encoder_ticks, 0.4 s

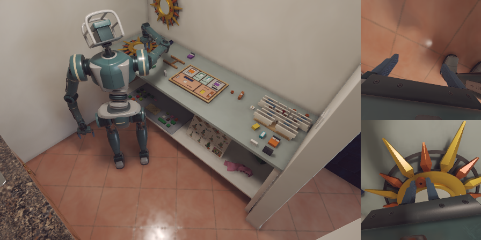R joints 80 37 -72 66 -102 97 -2, 583 -283 874, 2 1 -100, -48 88 0, 26. L joints 10 28 -110 30 -141 1 -111, 96 375 295, -1 1 -100, 0 -100 -1, 110. Torso joints 308. Base. Camera -1291 -171 1996, 64 -16 -75, -20 -98 4
2962,2472,1228,2801,888,3149,2028,26,2158,2363,799,2386,444,2062,780,110,308,0,0,2048

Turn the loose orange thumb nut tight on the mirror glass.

2947,2466,1258,2798,867,3167,2635,14,2158,2363,801,2386,443,2063,779,110,308,0,0,2048
